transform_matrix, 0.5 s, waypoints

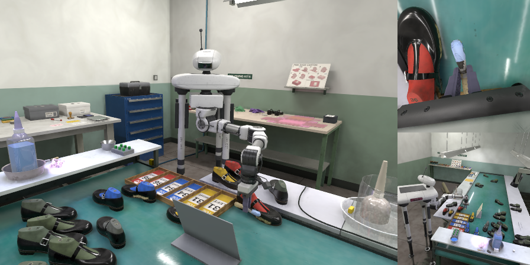R 849 108 769, 1 -1 -100, 79 -61 1, 14. Base. Camera 1774 -180 1326, -97 8 -24, 8 100 2
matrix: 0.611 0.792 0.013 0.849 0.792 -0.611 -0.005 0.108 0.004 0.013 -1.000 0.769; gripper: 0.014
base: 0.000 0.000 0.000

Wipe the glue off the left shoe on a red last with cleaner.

matrix: 0.201 0.979 0.043 0.811 0.980 -0.201 -0.014 0.101 -0.005 0.045 -0.999 0.732; gripper: 0.000
